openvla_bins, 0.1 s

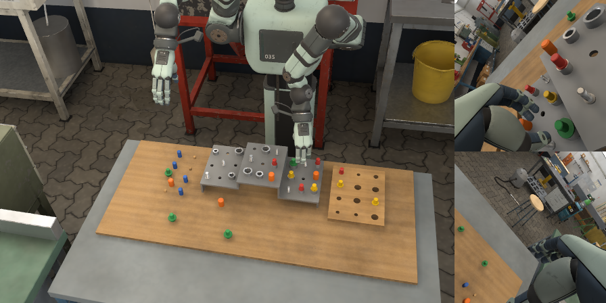R -158 -169 1381, 7 70 71, -23 70 -67, 81, tips 13 -10 103, 18 89 104, 3 90 105, -11 90 102. L 231 15 1586, 6 72 69, -2 -69 72, 26, tips 12 -20 105, 20 -59 105, 5 -58 105, -8 -34 53. Base. Camera 2103, -7 -70 -71

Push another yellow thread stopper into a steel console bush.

128 128 128 128 128 128 255 128 128 128 128 128 128 128 128 128 128 128 128 144 134 119 129 130 129 80 128 128 128 128 128 128 128 128 128 128 128 128 128 128 128
